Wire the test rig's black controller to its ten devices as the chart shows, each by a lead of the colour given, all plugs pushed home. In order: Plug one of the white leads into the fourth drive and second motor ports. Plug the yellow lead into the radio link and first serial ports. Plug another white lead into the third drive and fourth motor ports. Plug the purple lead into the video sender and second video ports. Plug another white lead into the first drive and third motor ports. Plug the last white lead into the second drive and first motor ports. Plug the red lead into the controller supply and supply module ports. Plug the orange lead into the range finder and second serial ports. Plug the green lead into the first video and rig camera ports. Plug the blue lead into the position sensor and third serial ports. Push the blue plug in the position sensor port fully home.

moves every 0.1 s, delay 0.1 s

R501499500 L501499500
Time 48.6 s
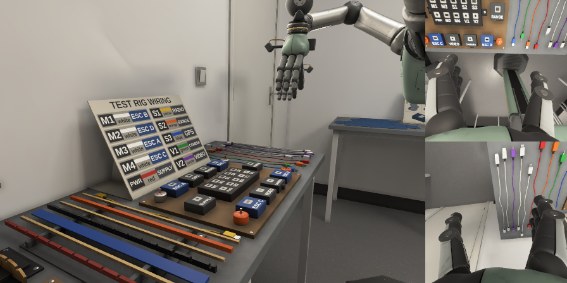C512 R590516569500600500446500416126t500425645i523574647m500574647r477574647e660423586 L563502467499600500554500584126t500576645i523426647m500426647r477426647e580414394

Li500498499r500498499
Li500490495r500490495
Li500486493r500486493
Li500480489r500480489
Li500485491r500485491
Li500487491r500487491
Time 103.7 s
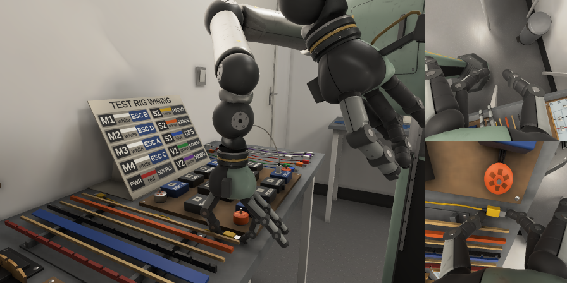C512 R510575378500600500596500472036t500473645i523603629m500526647r477603629e509461439 L553522329537586466424508436023t500521645i523399631m500481646r477399631e562412306

Rt500523492i500494505m500466485r500494505
R501500501t500517495i500493506m500477492r500492506
Rt500512496i500492506m500484495r500493505
Rt500489504i500504496m500520508r500506495
Ri500505496m500521508
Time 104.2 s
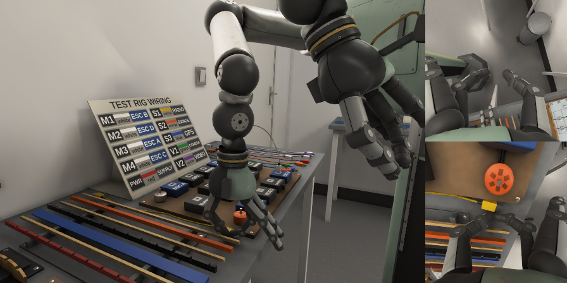C512 R509575378500600500596500472005t500486641i523593637m500508641r477596635e509461439 L553522329537586466424508436023t500521645i523399631m500481646r477399631e562412306

Rt500489504i500509493
hold
Rt500495501
R500498501t500494501m500503501
R500493500t500490501m500506501
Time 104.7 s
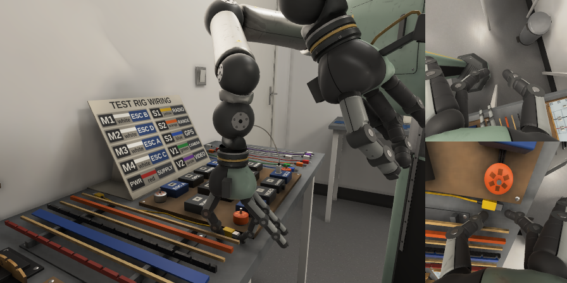C512 R510575378500600500596500472030t500476645i523601630m500523646r477602629e509461439 L553522329537586466424508436023t500521645i523399631m500481646r477399631e562412306

R500489500500501500500t500493500m500505500
R501489503501505502500t500497500
R502492505501510503500
R502495507502515504500
R502497508503517505500
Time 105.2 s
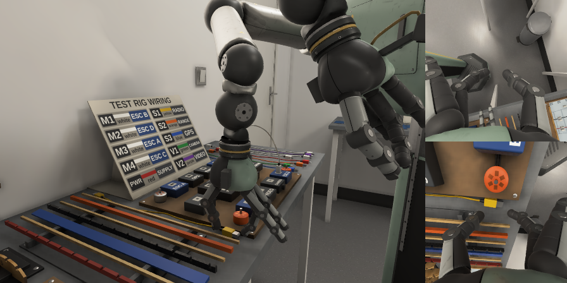C512 R509570379496600502591505459042t500469645i523601630m500529646r477602629e509459440 L553522329537586466424508436023t500521645i523399631m500481646r477399631e562412306

R502497508503517506500
R502498507502514505500
R502501504501509503500
R501505502
R501508501
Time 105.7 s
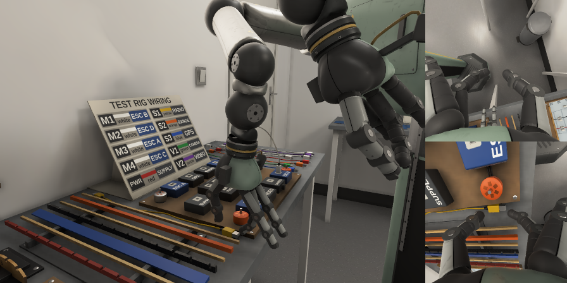C512 R510571382490599507580512441043t500469645i523601630m500529646r477602629e510460438 L553522329537586466424508436023t500521645i523399631m500481646r477399631e562412306

R502508501
R504505499500500500500
R506502497
R509500496
R511499495
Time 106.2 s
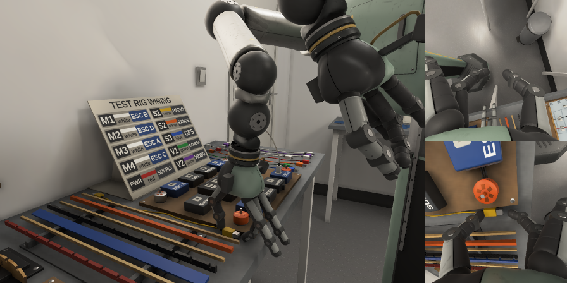C512 R511573381490599507580512441043t500469645i523601630m500529646r477602629e510462436 L553522329537586466424508436023t500521645i523399631m500481646r477399631e562412306

R512499494
R512500494
R511500494e504498490
R511499494e504499490
R512499494
